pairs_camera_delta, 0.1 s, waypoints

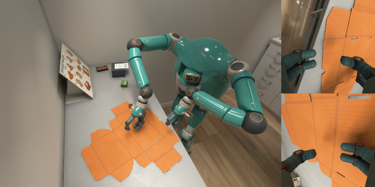R -51 208 931, -35 92 20, 60 5 80, 45, tips 0 -31 130, 12 31 131, -12 31 130. L 183 183 970, -39 80 46, -70 7 -72, 45, tips 0 32 129, 12 -30 131, -12 -30 130. Base. Camera 831, 2 -74 -68

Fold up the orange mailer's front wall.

R: position x=+0 y=+1 z=+0 rotation rx=+0.1 ry=+0.1 rz=-0.1 grip=+1 thumb thumb_x=+0 thumb_y=+0 thumb_z=+0 index index_x=+0 index_y=+0 index_z=+0 middle middle_x=+0 middle_y=+0 middle_z=+0 | L: position x=+0 y=+1 z=+0 rotation rx=+0.1 ry=+0.5 rz=-0.3 grip=-1 thumb thumb_x=+0 thumb_y=+0 thumb_z=+0 index index_x=+0 index_y=+0 index_z=+0 middle middle_x=+0 middle_y=+0 middle_z=+0 | base forward=+32 left=+20 turn_left=-1.0
